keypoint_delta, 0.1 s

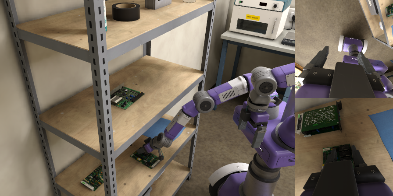R -17 1139 1220, -55 71 44, 62 0 78, 48. L 382 640 765, 0 100 0, -18 0 98, 94. Camera 1687, 1 53 85, 100 -1 0

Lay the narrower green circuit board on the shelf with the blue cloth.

R502488497500500500500500500
